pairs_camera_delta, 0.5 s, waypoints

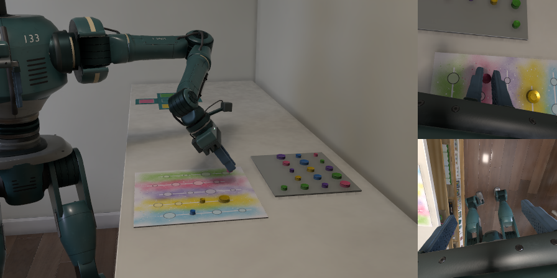R -446 -69 907, 0 95 33, -90 15 -42, 110. L 57 69 1201, 58 77 25, -2 33 -95, 16. Base. Camera 510, 0 -95 -33

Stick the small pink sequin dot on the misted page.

R: position x=+0 y=+0 z=+0 | L: position x=-58 y=+12 z=+3 rotation rx=-0.2 ry=-6.0 rz=-1.7 grip=-6 | base forward=+0 left=+0 turn_left=+0.0
